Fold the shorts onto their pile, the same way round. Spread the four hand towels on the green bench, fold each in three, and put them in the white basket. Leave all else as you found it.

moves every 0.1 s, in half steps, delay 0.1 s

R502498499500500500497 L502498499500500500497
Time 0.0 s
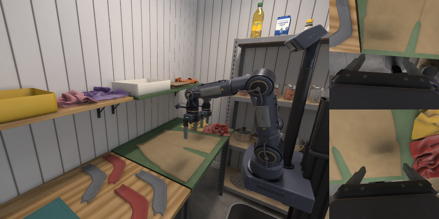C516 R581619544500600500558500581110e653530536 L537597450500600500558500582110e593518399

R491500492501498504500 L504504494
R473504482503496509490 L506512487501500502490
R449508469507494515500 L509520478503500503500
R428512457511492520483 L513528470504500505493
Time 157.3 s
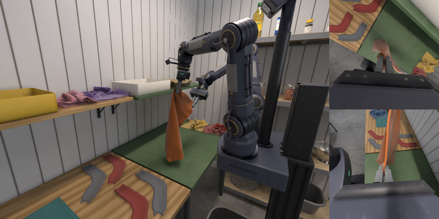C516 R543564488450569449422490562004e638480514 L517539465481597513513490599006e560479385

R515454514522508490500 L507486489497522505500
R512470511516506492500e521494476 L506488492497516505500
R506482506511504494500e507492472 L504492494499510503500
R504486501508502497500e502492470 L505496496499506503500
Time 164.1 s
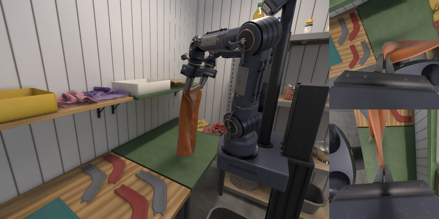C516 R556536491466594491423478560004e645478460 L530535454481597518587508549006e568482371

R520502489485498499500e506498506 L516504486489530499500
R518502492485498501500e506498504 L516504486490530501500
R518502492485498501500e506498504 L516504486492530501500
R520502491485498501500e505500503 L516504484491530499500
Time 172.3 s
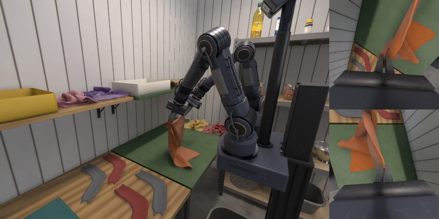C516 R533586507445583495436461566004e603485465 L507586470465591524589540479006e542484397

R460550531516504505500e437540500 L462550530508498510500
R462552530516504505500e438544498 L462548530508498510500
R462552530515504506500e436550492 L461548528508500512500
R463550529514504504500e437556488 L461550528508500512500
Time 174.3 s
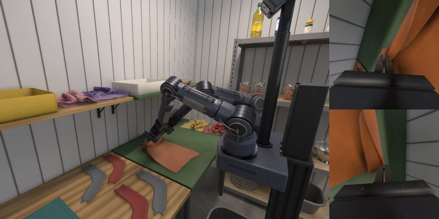C516 R489639538447578533438438548004e558538476 L463639501449578536580559486006e509529436

R474528522506500494500 L473530520
R486516513 L482516515
R497506505 L495506504500500500500
R501500502500500500500
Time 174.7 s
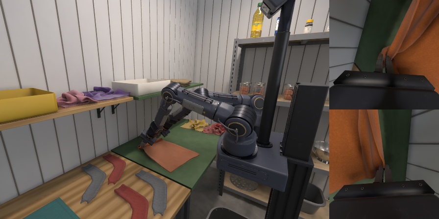C516 R483645542450579536436438546004e556549478 L457645506449579535580558485006e510536443

hold
hold
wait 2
R503496501500500500505 L502500499500500500505
R503492501500500500522 L500496500500500500524
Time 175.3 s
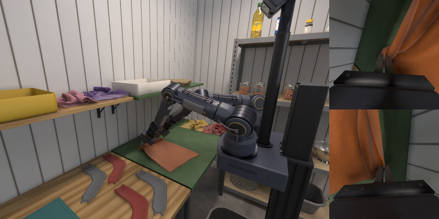C516 R483645542450579536436438546004e555549478 L457645506450579535580558485006e510536443

R499486503 L496488501
R496480506500500500530 L492482503500500500537
R492476507 L491476505
R490474508500500500505 L491474505500500500518
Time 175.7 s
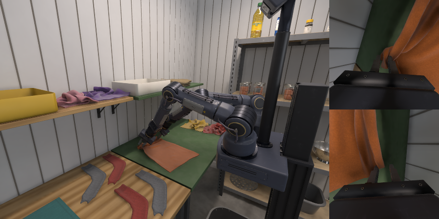C516 R482643543450579536436439546038e556549477 L456643506450579535580558485028e511535444

R493472504501500502500 L493472504501500502500
R499470503501500504500 L496470501503500503503
R501470502501500504500 L499470498
R501468502503500503503 L501470497503500503500
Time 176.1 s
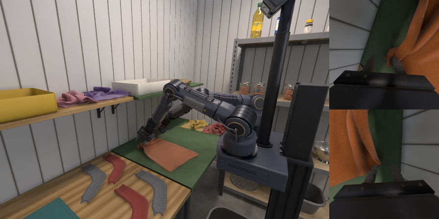C516 R480637544449578536437438546043e556546476 L454637507449578536580559486049e513530444

R500474500 L502476499
R502480499501500502500 L502484499
R503490501501500502500 L502490499
hold
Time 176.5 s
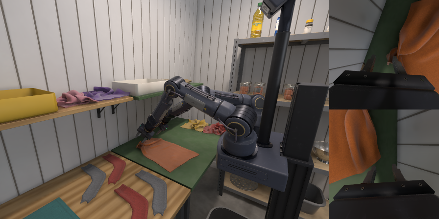C516 R480632544448577537437436545046e557543475 L453633507448577537579560486049e514528443

hold
R504498499
hold
hold
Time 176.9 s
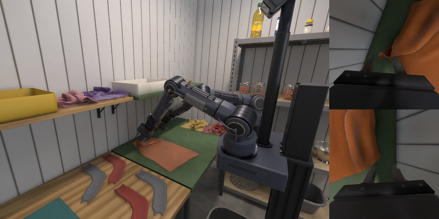C516 R480632544448577538438436545046e557543475 L453632507448577537579560486049e514528443

hold
hold
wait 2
R522490501495500497500 L512492485496504501500
R542482499489500498500 L522482471493506498500
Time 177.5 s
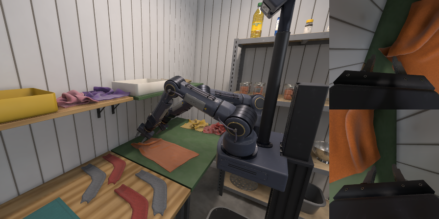C516 R480632544448577538438436545046e557543475 L453632507448577537579560486049e514528443

R568474494482500496500 L533474453491508497500
R586472486477500493503 L543470439488510496500
R594474477476500491500 L548474431485512494500
R597478467476500491504 L553478425485512492500
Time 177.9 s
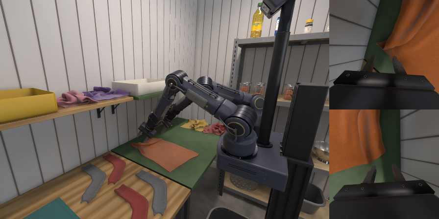C516 R492628543451582528436443551046e560529480 L459628499452580535579557478049e516519439

R595486457477500493500 L555486425487510494500
R592492452478500492500 L555492425487510494500
R581496452481500487500 L550498430484512491500e501474453
R574500450482500485500 L548502431482514485500e484486434
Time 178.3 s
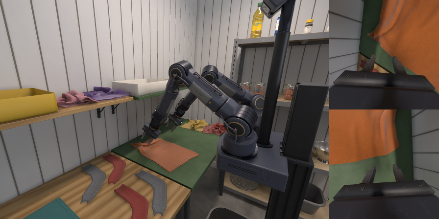C516 R511624535455588515433456560050e568514484 L469624483458585530579551467049e519508431

R573502448483502482500 L548504431481516481500e474498418
R580502443485502480500 L555504426480516479500e474502410
R583504440485502480500 L559504425480516479500e483504417
R585504438485502480500 L560502423480518479500
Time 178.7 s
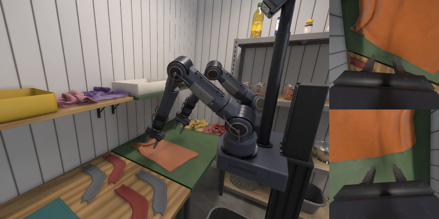C516 R529625522468595503429474565050e573507478 L481625467474594521580534451049e515506411

R585504438485502482500 L557502424481518481500
R585504438485500482500 L557504424481516481500
R584504436486500484500 L557504424483514480500
R581506435486502484500 L557504424483514482500
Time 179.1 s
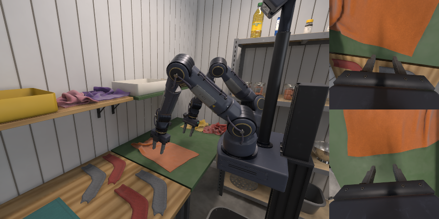C516 R546626509480598493427490568050e577503473 L492626451489599510577515438049e516505400

R571504442489502485500 L549504433485512486500
R555504456492500488500 L538504449488508489500
R533502474496500493500e501500485 L523502469493504492500
R515502489e499502490
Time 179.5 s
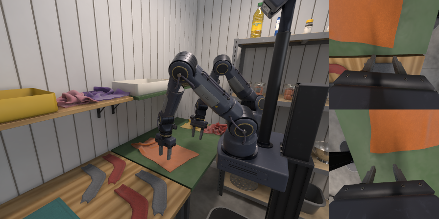C516 R558627499488598487427500568050e579501470 L501627439498600502573503432049e517504395

Re497502497 L503498497
R503500501
hold
hold
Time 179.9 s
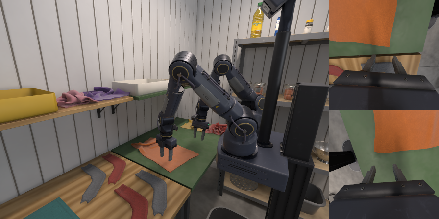C516 R559627498490599486427502569050e579501469 L502627437500600501573501431049e517504395

hold
L501498502
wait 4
R502502499
R500506500
R496512499501500504500e494502521
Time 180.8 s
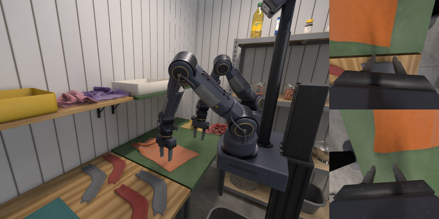C516 R559627497490599486427502569050e579502469 L501627437500600501573501431049e517504395

R492520496502500506500e494500534
R490526495504500505500e493502541
R487528494506502504500e490506546
R486528490506504504500e491506554
